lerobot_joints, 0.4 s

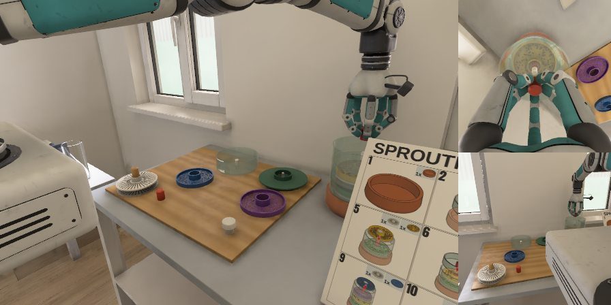R joints 14 70 34 0 76 -104, 787 -185 213, 0 0 -100, 0 100 0, 20, tips 0 -16 146, 17 -5 146, 11 15 146, -11 15 146, -17 -6 146. Torso joints 734. Base. Camera 81 -386 434, 67 64 -36, 67 -74 -6
{"j1.pos": 14.3, "j2.pos": 69.9, "j3.pos": 34.0, "j4.pos": 0.0, "j5.pos": 75.8, "j6.pos": -104.3, "grip.pos": 13, "thumb_x.pos": 0.0, "thumb_y.pos": -16.5, "thumb_z.pos": 146.2, "index_x.pos": 16.6, "index_y.pos": -5.4, "index_z.pos": 146.2, "middle_x.pos": 11.2, "middle_y.pos": 15.5, "middle_z.pos": 145.8, "ring_x.pos": -11.2, "ring_y.pos": 15.0, "ring_z.pos": 145.9, "little_x.pos": -17.4, "little_y.pos": -5.7, "little_z.pos": 146.0, "t1.pos": 733.8, "forward.pos": 0.0, "left.pos": 0.0, "turn_left.pos": 0.0}

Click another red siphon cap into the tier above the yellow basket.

{"j1.pos": 14.4, "j2.pos": 72.2, "j3.pos": 33.9, "j4.pos": 0.0, "j5.pos": 73.6, "j6.pos": -104.4, "grip.pos": 2, "thumb_x.pos": 0.0, "thumb_y.pos": 3.7, "thumb_z.pos": 133.6, "index_x.pos": -6.0, "index_y.pos": 1.9, "index_z.pos": 131.2, "middle_x.pos": -4.5, "middle_y.pos": -4.5, "middle_z.pos": 129.6, "ring_x.pos": 5.3, "ring_y.pos": -8.2, "ring_z.pos": 126.7, "little_x.pos": 5.9, "little_y.pos": 1.9, "little_z.pos": 130.0, "t1.pos": 733.7, "forward.pos": 0.0, "left.pos": 0.2, "turn_left.pos": 0.0}
